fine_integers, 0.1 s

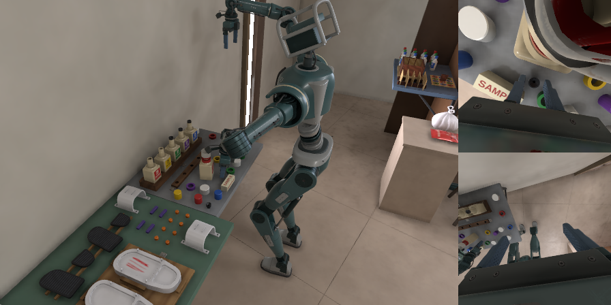R 505 -237 463, 0 0 -100, 0 -100 0, 110. L 293 310 28, 13 6 -99, 40 -92 0, 37. Base. Camera -225 1368 985, 34 -74 -58, -91 -42 1
50532,-23733,46273,-31415,7,-11,11000,29344,30960,2758,-30424,-6300,-2228,3676,0,0,0

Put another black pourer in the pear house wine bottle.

50524,-23733,46283,-31414,2,-5,11000,29339,30956,2754,-30426,-6294,-2234,0,15,-3,-2
